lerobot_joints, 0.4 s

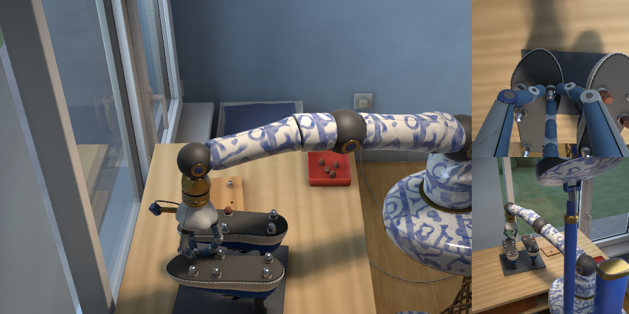R joints -26 64 -16 32 15 81 139, 676 244 173, 7 3 -100, -52 -85 -6, 20, tips 0 -18 146, 17 8 147, -14 10 145. Torso joints 588. Base. Camera 473 1354 1278, 7 -80 -60, -100 -5 -6
{"j1.pos": -25.8, "j2.pos": 64.0, "j3.pos": -15.8, "j4.pos": 31.7, "j5.pos": 14.7, "j6.pos": 81.1, "j7.pos": 139.0, "grip.pos": 14, "thumb_x.pos": 0.0, "thumb_y.pos": -17.7, "thumb_z.pos": 145.8, "index_x.pos": 16.6, "index_y.pos": 8.2, "index_z.pos": 146.7, "middle_x.pos": -14.3, "middle_y.pos": 9.7, "middle_z.pos": 145.4, "t1.pos": 588.3, "forward.pos": 0.0, "left.pos": 0.0, "turn_left.pos": 0.0}

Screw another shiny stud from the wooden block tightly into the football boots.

{"j1.pos": -23.9, "j2.pos": 64.1, "j3.pos": -9.4, "j4.pos": 29.6, "j5.pos": 8.6, "j6.pos": 82.4, "j7.pos": 90.4, "grip.pos": 21, "thumb_x.pos": 0.0, "thumb_y.pos": -22.5, "thumb_z.pos": 146.3, "index_x.pos": 20.4, "index_y.pos": 11.5, "index_z.pos": 146.7, "middle_x.pos": -19.3, "middle_y.pos": 11.6, "middle_z.pos": 146.5, "t1.pos": 588.4, "forward.pos": 0.1, "left.pos": 0.0, "turn_left.pos": 0.0}
